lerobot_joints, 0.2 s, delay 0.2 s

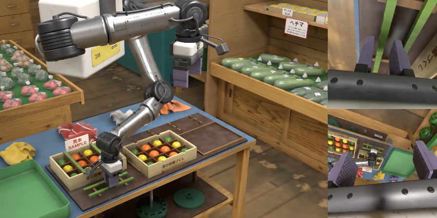R joints 117 51 -103 93 107 -97 42, 537 -313 608, 0 0 -100, 0 -100 0, 94. L joints 35 -9 -109 81 36 -79 -14, 171 -160 55, 0 0 -100, -86 50 0, 28. Torso joints 564. Base. Camera 901 -1306 1019, -36 82 -44, 92 40 0
{"right_j1.pos": 116.9, "right_j2.pos": 50.7, "right_j3.pos": -103.3, "right_j4.pos": 93.3, "right_j5.pos": 107.2, "right_j6.pos": -96.8, "right_j7.pos": 41.6, "right_grip.pos": 100, "left_j1.pos": 34.6, "left_j2.pos": -8.9, "left_j3.pos": -109.4, "left_j4.pos": 81.2, "left_j5.pos": 36.1, "left_j6.pos": -79.0, "left_j7.pos": -14.5, "left_grip.pos": 30, "t1.pos": 564.2, "forward.pos": 0.0, "left.pos": 0.0, "turn_left.pos": 0.0}

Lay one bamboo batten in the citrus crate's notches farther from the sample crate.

{"right_j1.pos": 116.9, "right_j2.pos": 50.6, "right_j3.pos": -103.3, "right_j4.pos": 93.2, "right_j5.pos": 107.2, "right_j6.pos": -96.8, "right_j7.pos": 41.6, "right_grip.pos": 100, "left_j1.pos": 33.1, "left_j2.pos": -9.4, "left_j3.pos": -110.1, "left_j4.pos": 76.8, "left_j5.pos": 35.3, "left_j6.pos": -75.8, "left_j7.pos": -16.0, "left_grip.pos": 30, "t1.pos": 564.2, "forward.pos": -0.1, "left.pos": -0.2, "turn_left.pos": 0.0}
